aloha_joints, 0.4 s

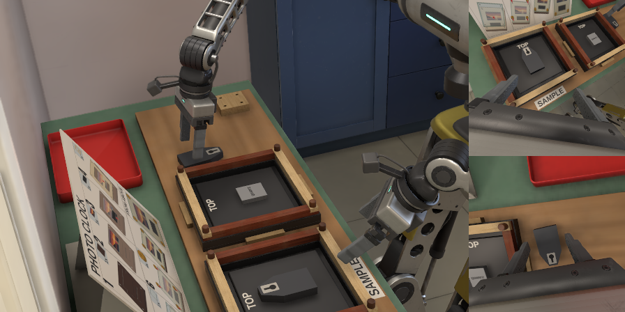R joints 99 48 -121 90 -91 58 41, 515 -286 66, 18 0 -98, 3 -100 1, 70. L joints 10 73 -18 134 -109 56 3, 388 213 142, 45 -46 -77, -71 -71 0, 110. Torso joints 432. Base. Camera 872 1083 955, -26 -79 -55, -93 36 -8
[0.175, 1.281, -0.320, 2.339, -1.900, 0.974, 0.045, 1.00, 1.727, 0.846, -2.113, 1.571, -1.591, 1.015, 0.709, 0.64, 0.432, 0.000, 0.000, 0.000]

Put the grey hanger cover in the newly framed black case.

[0.175, 1.280, -0.320, 2.339, -1.900, 0.974, 0.045, 1.00, 1.710, 0.842, -2.114, 1.561, -1.595, 1.000, 0.705, 0.64, 0.432, 0.000, 0.000, 0.000]
